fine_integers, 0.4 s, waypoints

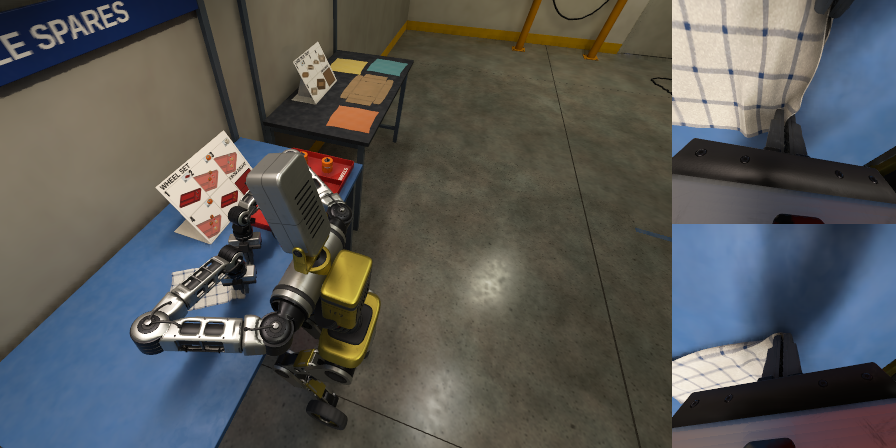R 350 -59 23, -10 19 -98, -88 -47 0, 2. L 302 55 15, 1 -2 -100, -88 -47 0, 3. Base. Camera -219 475 1005, 25 -63 -74, -93 -37 0
34997,-5898,2263,-25889,15497,2732,185,30187,5452,1452,26912,-16072,310,301,0,0,0

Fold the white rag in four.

35284,-5782,3060,-25784,15412,2708,0,30422,5623,2151,26924,-16151,589,0,-18,0,0
